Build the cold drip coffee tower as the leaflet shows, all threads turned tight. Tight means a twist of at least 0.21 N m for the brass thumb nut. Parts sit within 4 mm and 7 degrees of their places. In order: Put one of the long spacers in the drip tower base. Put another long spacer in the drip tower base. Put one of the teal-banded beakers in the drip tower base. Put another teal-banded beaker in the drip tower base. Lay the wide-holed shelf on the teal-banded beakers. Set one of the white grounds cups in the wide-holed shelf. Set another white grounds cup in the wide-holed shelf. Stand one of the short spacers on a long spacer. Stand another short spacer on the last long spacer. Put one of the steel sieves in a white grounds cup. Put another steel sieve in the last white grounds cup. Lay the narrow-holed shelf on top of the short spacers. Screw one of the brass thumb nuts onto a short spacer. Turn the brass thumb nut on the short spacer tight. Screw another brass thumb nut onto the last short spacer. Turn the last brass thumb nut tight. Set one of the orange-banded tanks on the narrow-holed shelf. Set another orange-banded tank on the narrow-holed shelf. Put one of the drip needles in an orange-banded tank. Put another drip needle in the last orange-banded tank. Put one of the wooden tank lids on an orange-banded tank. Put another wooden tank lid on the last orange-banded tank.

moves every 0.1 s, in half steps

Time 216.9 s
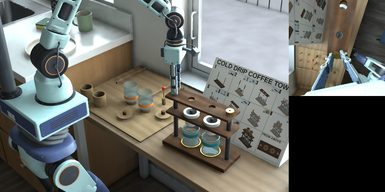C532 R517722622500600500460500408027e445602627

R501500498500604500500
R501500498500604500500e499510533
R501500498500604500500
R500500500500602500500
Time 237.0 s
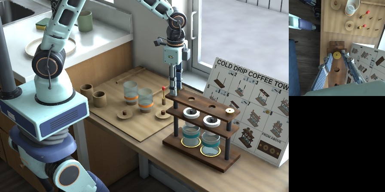C532 R517723622500600500537500593038e448601608

R500500500500480500500
R500500500500492500500
hold
R500500500
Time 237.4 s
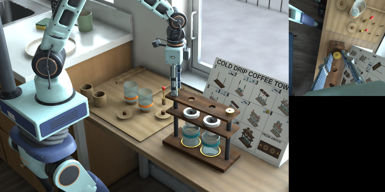C532 R517723622500600500528500596038e449601608

R500500500501500498480
hold
hold
hold
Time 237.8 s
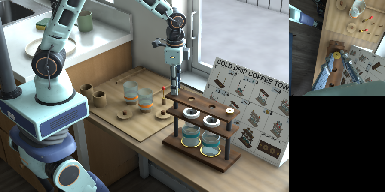C532 R518723622500600500528500596027e448601607

hold
hold
hold
hold
R500500500499546502500
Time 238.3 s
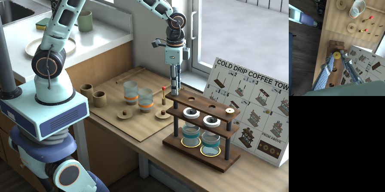C532 R518723622500600500532500595027e448601607

R500500500499590502500
R500500500499604502500
R500500500499604502500
R500500500499606502500
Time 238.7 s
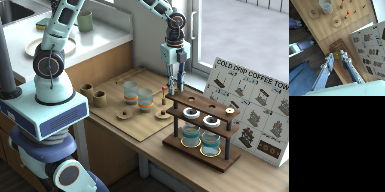C532 R517723622500600500590500544027e448600611

R500500500499604502500
R500500500499606502500
R500500500499604502500
R500500500499604502500
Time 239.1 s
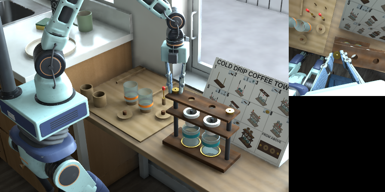C532 R517723622500600500594500466027e447600616

R500500500499606502500
R500500500500606500500e499504527
R500500500500604500500
R500500500500604500500
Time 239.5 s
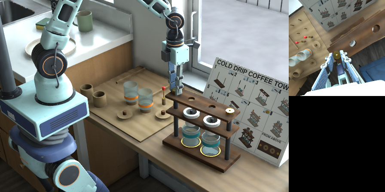C532 R517723622500600500541500409027e446601621

R500500500502604501500
R500500500502604501500
R500500500500602500500
R501500498500596500500
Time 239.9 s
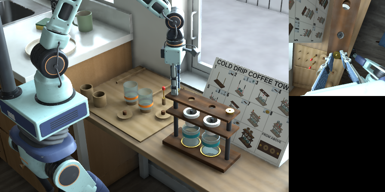C532 R517723622500600500466500406027e446602626

R501500498500586500500
R501500498500574500500
R501500498500562500500
R501500498500552500500
